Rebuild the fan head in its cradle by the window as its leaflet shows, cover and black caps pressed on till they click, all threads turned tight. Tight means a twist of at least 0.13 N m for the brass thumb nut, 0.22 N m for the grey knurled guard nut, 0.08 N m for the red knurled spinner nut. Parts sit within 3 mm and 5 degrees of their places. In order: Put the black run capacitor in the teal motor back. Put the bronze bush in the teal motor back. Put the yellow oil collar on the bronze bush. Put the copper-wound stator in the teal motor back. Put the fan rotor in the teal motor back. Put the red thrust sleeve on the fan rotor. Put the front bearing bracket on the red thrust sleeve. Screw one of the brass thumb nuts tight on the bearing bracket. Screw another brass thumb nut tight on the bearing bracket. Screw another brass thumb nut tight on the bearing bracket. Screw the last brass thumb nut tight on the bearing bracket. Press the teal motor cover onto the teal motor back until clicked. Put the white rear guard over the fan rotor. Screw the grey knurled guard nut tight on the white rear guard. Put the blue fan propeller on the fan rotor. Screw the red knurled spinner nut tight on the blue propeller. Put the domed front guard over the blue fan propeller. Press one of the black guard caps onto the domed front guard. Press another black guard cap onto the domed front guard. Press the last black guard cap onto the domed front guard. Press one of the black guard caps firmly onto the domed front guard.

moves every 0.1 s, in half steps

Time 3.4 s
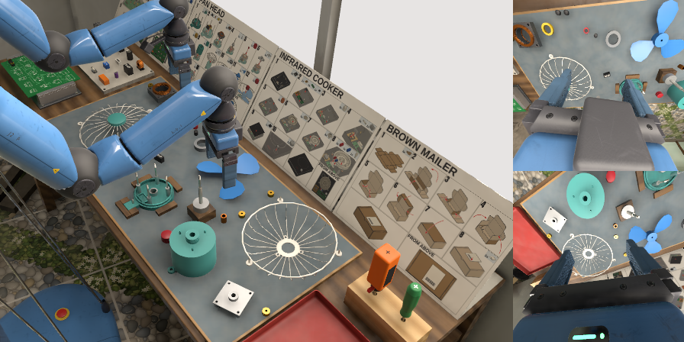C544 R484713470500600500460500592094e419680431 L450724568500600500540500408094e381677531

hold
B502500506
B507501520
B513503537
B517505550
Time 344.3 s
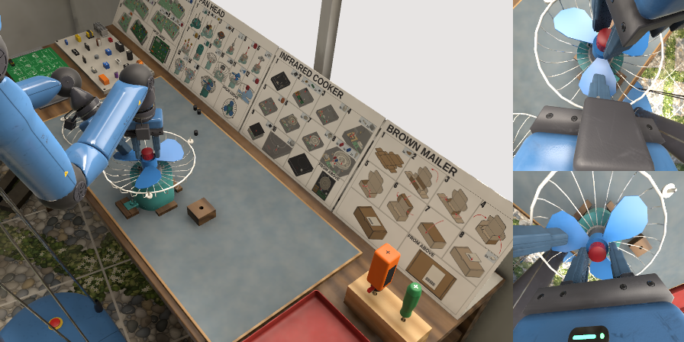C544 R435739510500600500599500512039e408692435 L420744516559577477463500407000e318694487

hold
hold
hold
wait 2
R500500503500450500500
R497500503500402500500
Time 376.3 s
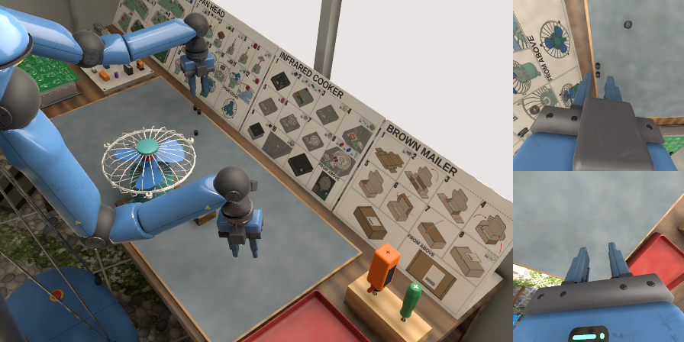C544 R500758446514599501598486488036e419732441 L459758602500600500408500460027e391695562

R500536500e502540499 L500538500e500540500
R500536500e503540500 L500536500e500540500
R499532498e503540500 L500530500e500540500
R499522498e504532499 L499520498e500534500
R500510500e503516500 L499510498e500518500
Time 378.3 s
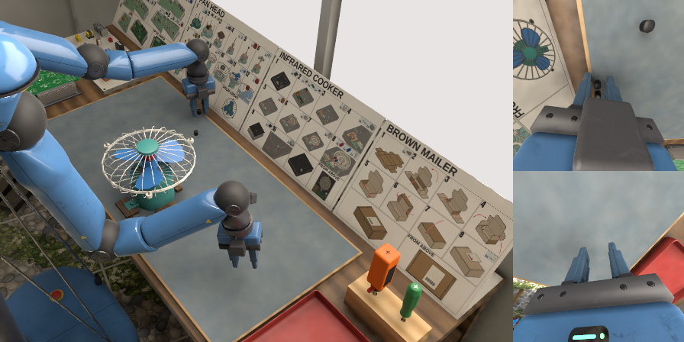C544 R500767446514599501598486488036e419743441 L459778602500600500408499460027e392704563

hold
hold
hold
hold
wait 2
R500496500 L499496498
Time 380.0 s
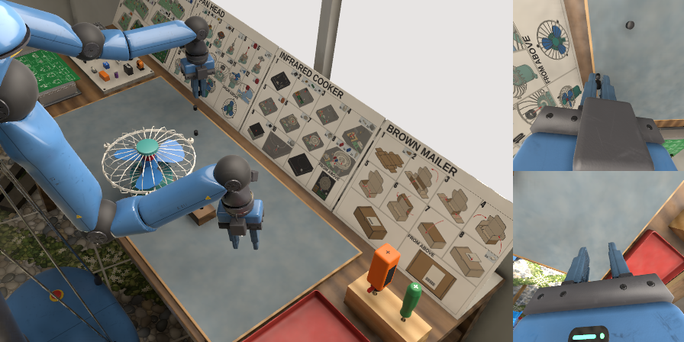C544 R500748445514599501598486488036e420725441 L460758602500600500409500460012e391688562

R498462501e498462501 L497464500e499464498
R500464500e498460501 L497464500e499462498
R500460500e500460500 L500460500e500460500
R499462498e500462500 L500462500e500460500
R499462498e500462500 L500462500e500462500
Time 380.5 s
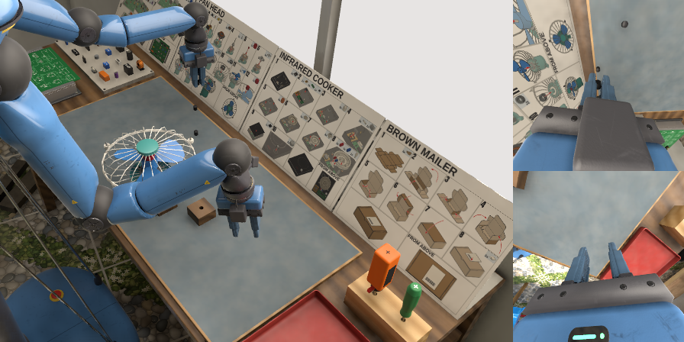C544 R500737446514599501598486488036e420714441 L459747602500600500409500460012e391677562

R500468500e497462500 L500466500e500462500
R500478500e494466499 L500476500e501462502
Re496482501 Le501478502
hold
hold
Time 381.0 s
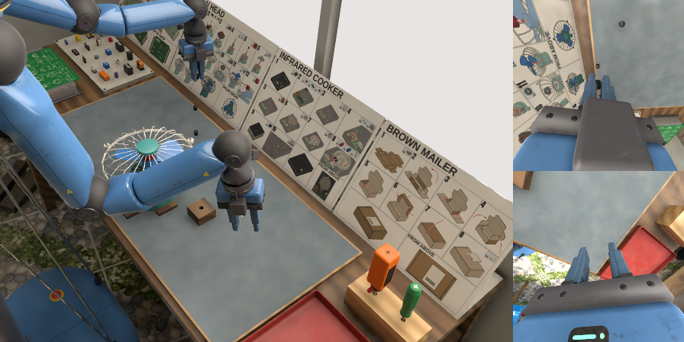C544 R500733445514599501598486488036e419708441 L459743602500600500409500460012e392670562

hold
hold
L495494471500502500500
L490488439500504500500
L487484416500506500500
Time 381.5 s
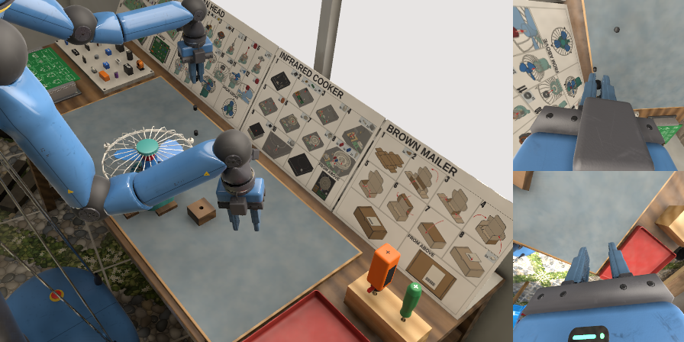C544 R500732446514599501598486488036e420708441 L459742596500600500408500461012e388677558

R499498498 L485480402500506500500
L483482396500506500500
L483482396498506501500
L485482397498508501500
L485482397498508501500
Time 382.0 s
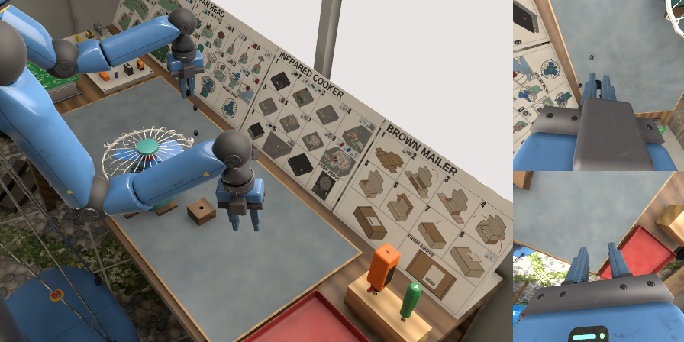C544 R500732445514599501598486487036e420708441 L454736569501600500406501467012e380692542

L485482397498506501500
L485482397500506500500
L485482397500506497500
L486480396501506492500
L487480398500508487500
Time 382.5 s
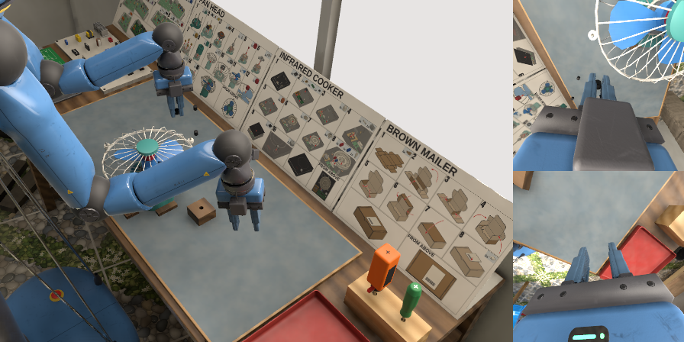C544 R500732445514599501598486488036e420708441 L450731540504600501404504473012e373698530

L489482399499508486500
L487482398498506488500
L489482399497506490500
L489486409497506492500
L489492419496504498500
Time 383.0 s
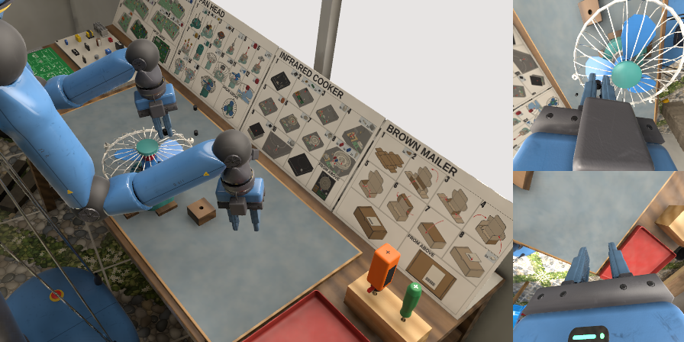C544 R500732445514599501598486488036e420708441 L446726513515599499403514479012e366702520

L490498429497504500500
L490502433498504501500
L488508420498506504500
L485512407498506507500
L486512419499504508500
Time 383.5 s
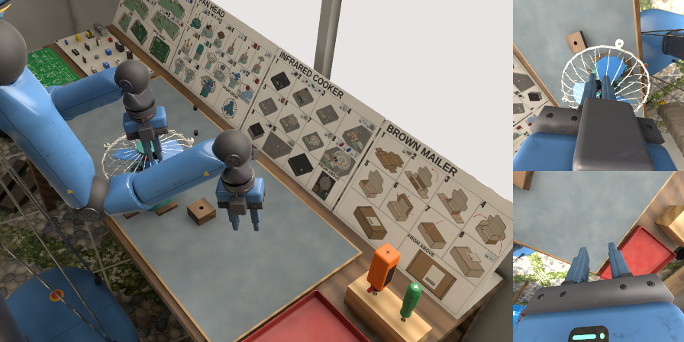C544 R500732446514599501598486488036e420708441 L443728491512599497402511483012e365702512

L492506458
L497502490
hold
hold
L500500503500502500500
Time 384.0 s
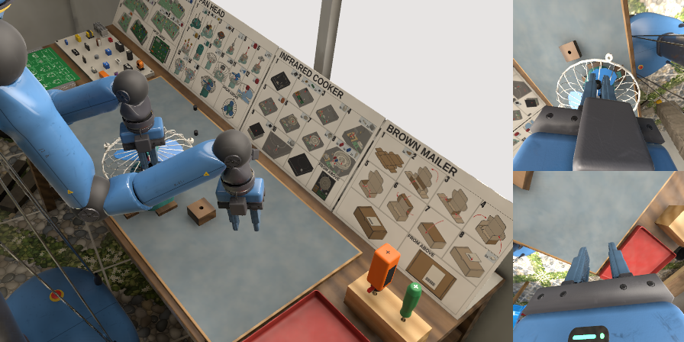C544 R500732446514599501598486488036e420708441 L442729486510599497402509483012e366701510

L500500500
hold
hold
hold
B500497500
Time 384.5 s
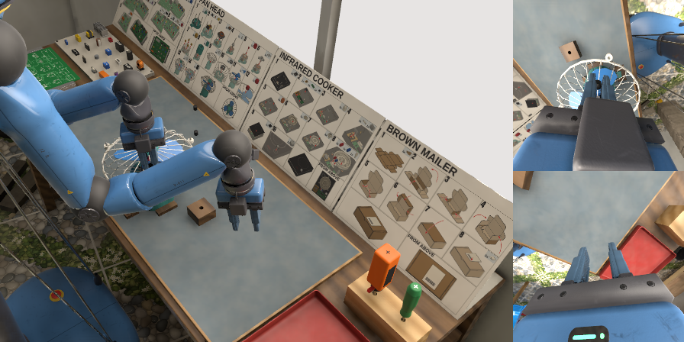C544 R500732445514599501598486487036e420708441 L442729485509600497402509484012e366701510

B500489500
B500477499
B500466499
B500461499
B500461498
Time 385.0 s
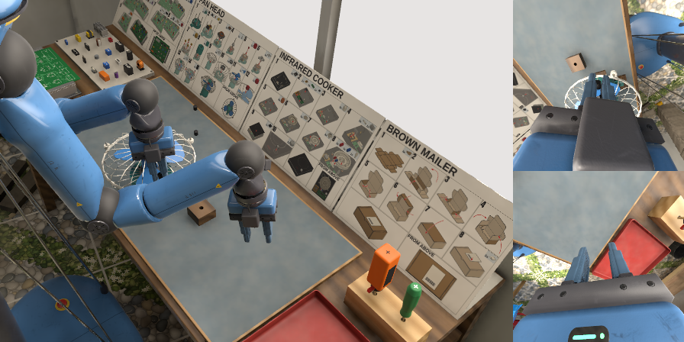C544 R508732435514599501598486487036e428708430 L450729475510599497402509484012e375701500

B500465498
B500475499
B500488500
hold
hold
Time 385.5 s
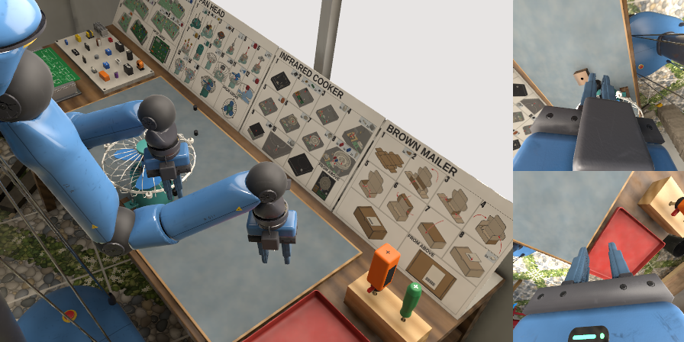C544 R516733425514599501598487487036e435708421 L458729465509600497402509485012e382701491

hold
hold
hold
R502500496 L502498496 B500500500
R500488500e500488500 L500488500e500488500
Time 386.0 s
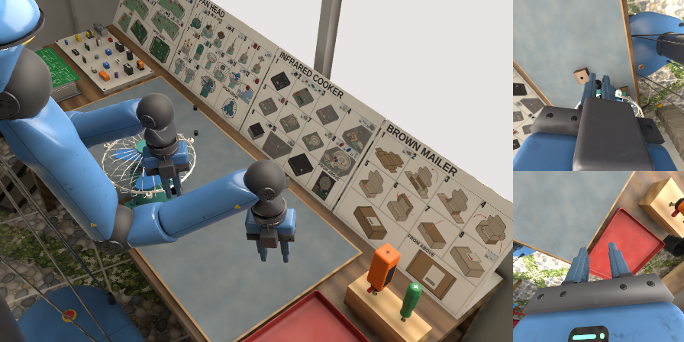C544 R516732425514599501598486487036e435708421 L458729465509600497402509485012e382701491

R498470504e500472500 L497472503e500472500
R497458503e500462500 L497460503e500462500
R497460500e498460501 L498460501e498460501
R500472497e497468500 L500472500e498468501
R502488499 L502488499
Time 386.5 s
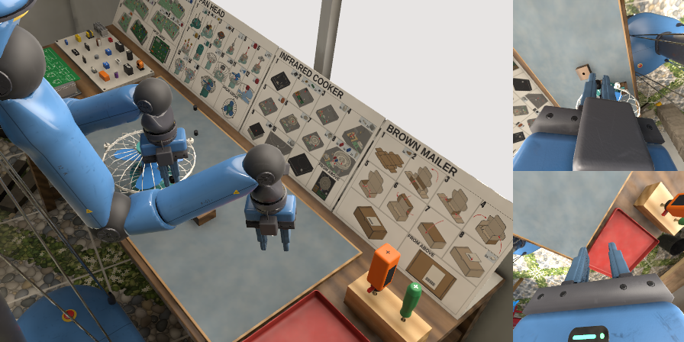C544 R515723425514599501598486487036e435699421 L457720466510599497402509485012e382692491

hold
hold
hold
hold
L481512508501500502500
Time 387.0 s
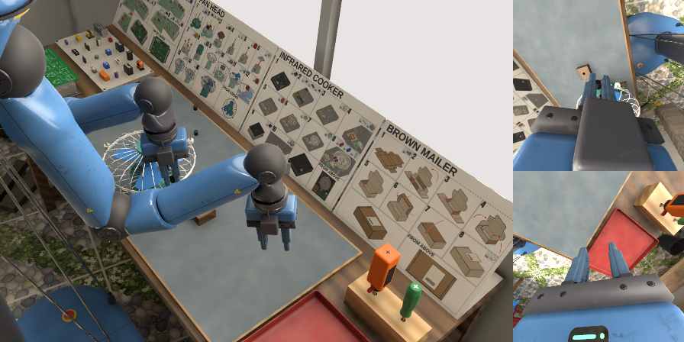C544 R515723426514599501598486487036e435699421 L457720466509600497402509485012e382692491

L462528520
L447542530502500506500
L436548536502502509500
L441548535503502510500
L455542526503500510500
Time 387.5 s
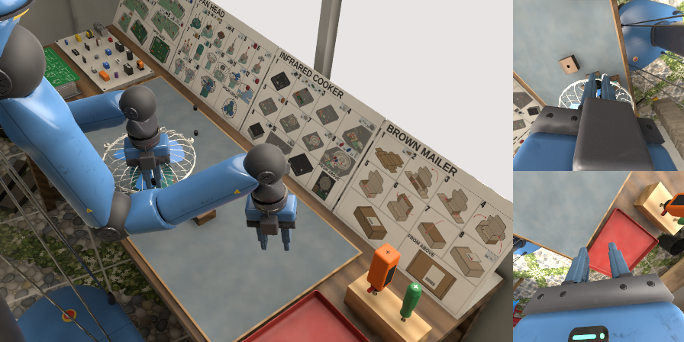C544 R515723425514599501598486487036e435699421 L444731474504600499401503486012e369698496

L473534514503500507500
L488528504
L496516501
hold
hold
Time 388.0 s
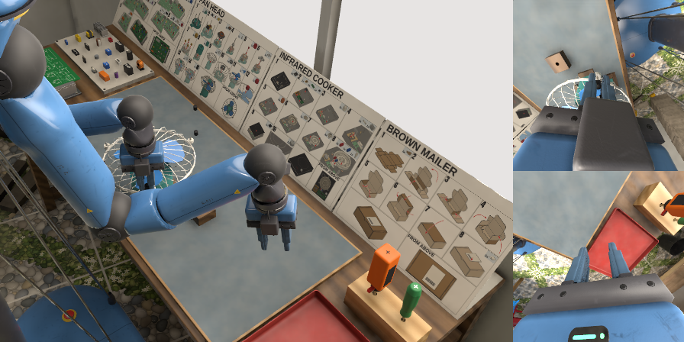C544 R516723425514599501598486487036e435699421 L440737476500600500401500486012e365699497

L500500500
L501502502498500501500
L501506502
L501508502
L500508500
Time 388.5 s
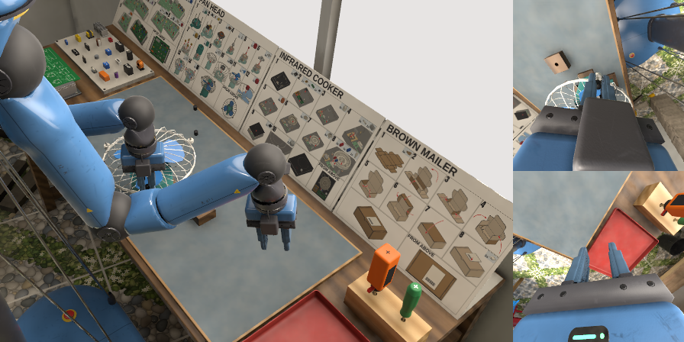C544 R515723425514599501598486487036e435699421 L440738476500600500401500486012e366699498

L500508500
L500510500
L500510500
L500508500
L500508500
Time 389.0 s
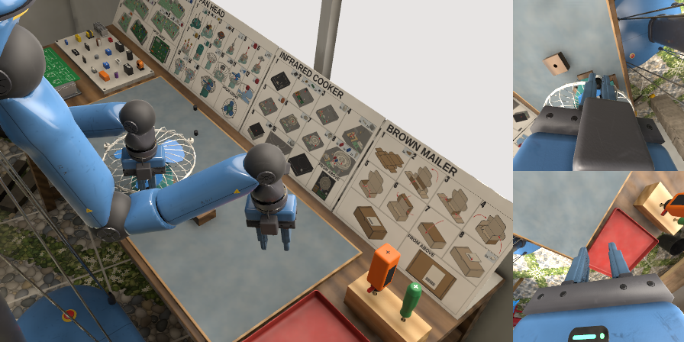C544 R515723425514599501598486487036e435699421 L440741476500600500401499486012e365699498

L500506500
hold
hold
L500500500500500500510
hold
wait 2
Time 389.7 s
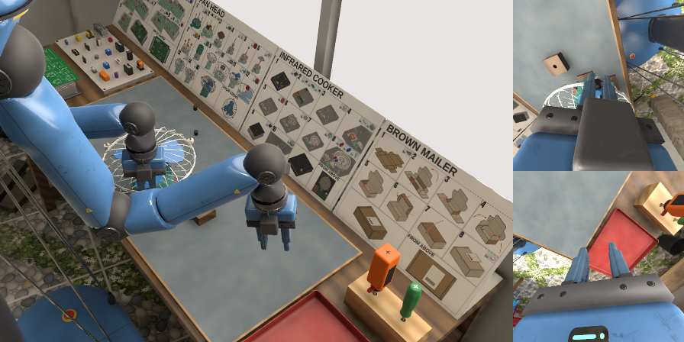C544 R515723425514599501598486487036e435699421 L440741476500600500401500486021e365699498

hold
hold
L498496501
L498474501
L501450502500500497500
L506446511498498491500
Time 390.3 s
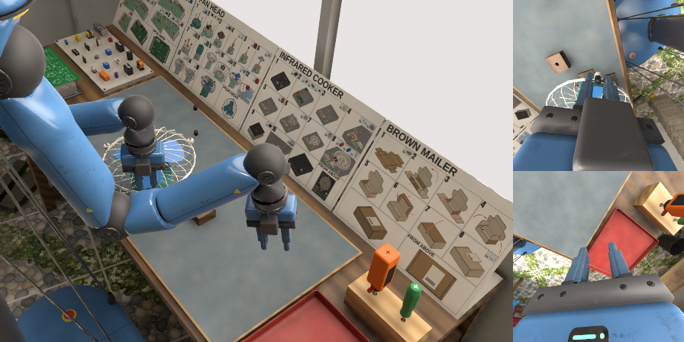C544 R515723425514599501598486487036e435699421 L440736476501600500401501486022e366699498

L507456525496496488505
L510470551497492490500
L516482577499488493500
L519490593502486496500
L518492599502484496500
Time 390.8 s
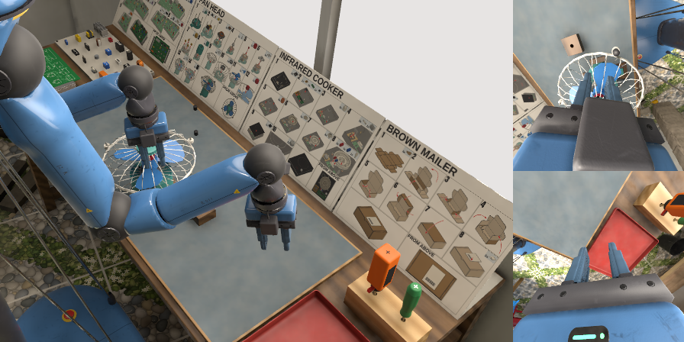C544 R515723425514599501598486487036e435699421 L444728493509600498403508477027e365699502

L517494591502486499500
L516496580503488500500
L511498568501490502500
L511500561501490502500
L511504571501488504500
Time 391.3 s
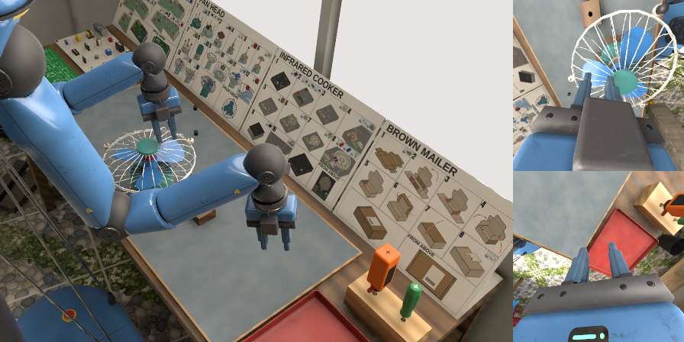C544 R515723425514599501598486487036e435699421 L448728514509600500406508466027e369698507

L512506585501488507500
L513510582500488510500
L512514575500490510500
L513522580499488506500
L515532588500486503500
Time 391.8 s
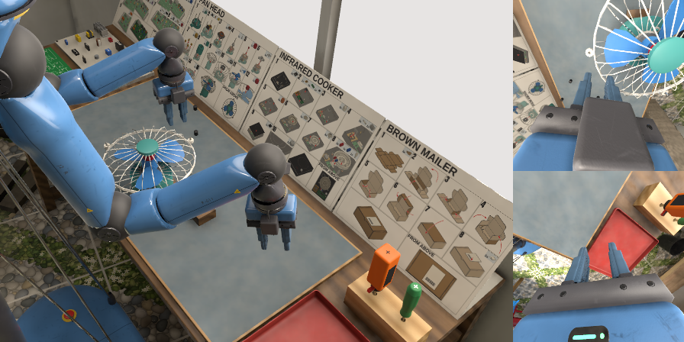C544 R516723425514599501598486487036e435699421 L452731537501600500410501456027e377695515

L516542590500486503500
L516550590500486500500
L516554587502486499500
L516554587502486499500
L517552584502486499500
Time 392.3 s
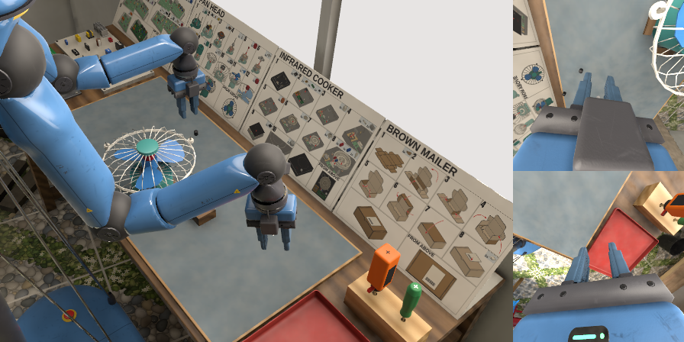C544 R515723425514599501598486487036e435699421 L457745561500600499417499444027e385688526

L516548580502486499500
L511536561502490499500
L507522538502494499500
L504510517
R499500498
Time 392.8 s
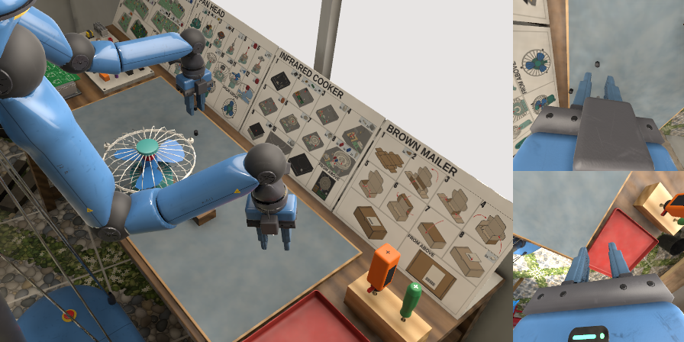C544 R515723426514599501598486487036e435699421 L459754576500600499422499438027e392681535

hold
hold
hold
hold
L502500499
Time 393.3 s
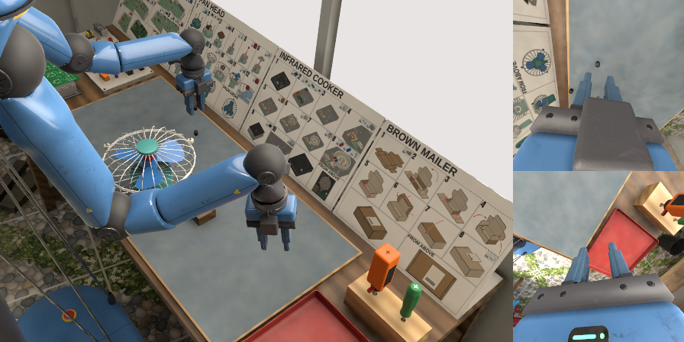C544 R515723425514599501598486487036e435699421 L459754576500600500422500438027e392681535

hold
L502500499
hold
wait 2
R500504500 L500504500
R500518500e500518500 L500516500e499518498
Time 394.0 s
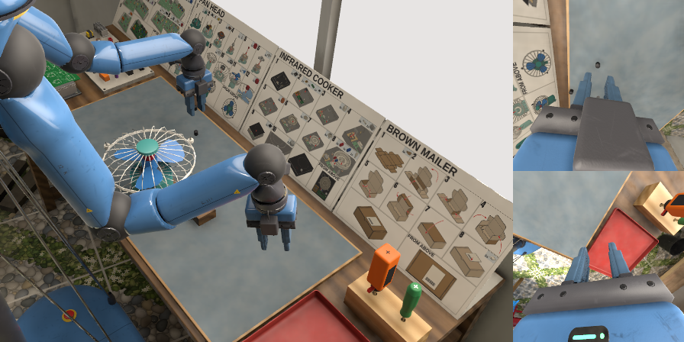C544 R515723425514599501598486487036e435699421 L460755575500600500422500438027e392681535

R500534500e500536500 L500532500e499538498
R500544500e500544500 L500544500e500546500
R500544500e497542500 L500546500e500542500
R500540500e500540500 L500540500e500540500
R500526500e503534500 L500526500e499536498
